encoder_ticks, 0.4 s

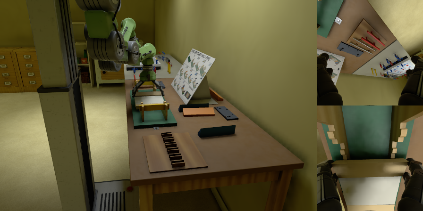R joints -66 10 53 27 146 108 -148, 280 262 822, 0 0 -100, 100 0 0, 126, tips 18 -87 138, 18 87 138, -18 87 139, -18 -87 139. L joints 66 -32 50 112 44 -125 -72, 238 543 987, 21 45 -87, -67 71 21, 126, tips 18 96 132, 18 -96 133, -18 -96 132, -18 96 133. Torso joints 741. Base. Camera 148 -983 1259, 14 92 -37, 99 -15 0
1293,2158,2647,2354,3704,3277,365,126,18,-87,138,18,87,138,-18,87,139,-18,-87,139,2794,1680,2619,3328,2547,628,1230,126,18,96,132,18,-96,133,-18,-96,132,-18,96,133,741,0,0,2048

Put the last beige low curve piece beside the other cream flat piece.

1285,2156,2645,2356,3705,3274,374,126,18,-79,142,18,75,144,-18,76,144,-18,-75,144,2794,1681,2619,3327,2548,628,1230,126,18,96,132,18,-96,133,-18,-96,133,-18,96,132,741,0,0,2048
